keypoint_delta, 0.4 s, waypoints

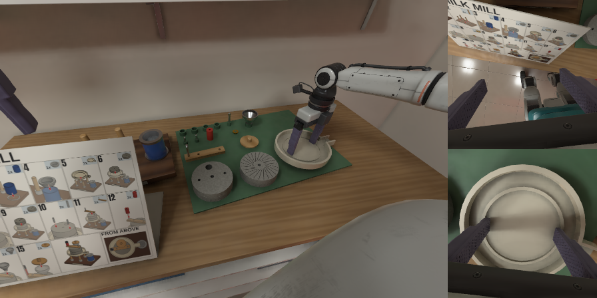R 294 447 494, 0 100 0, 86 0 52, 112. L -299 120 143, 0 100 0, 87 0 50, 128. Base. Head -30 43. Camera 494, 0 68 73, 100 0 0

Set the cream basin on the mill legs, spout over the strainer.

R499492500491500494511499506 L499500499501500500501500500 B500500500
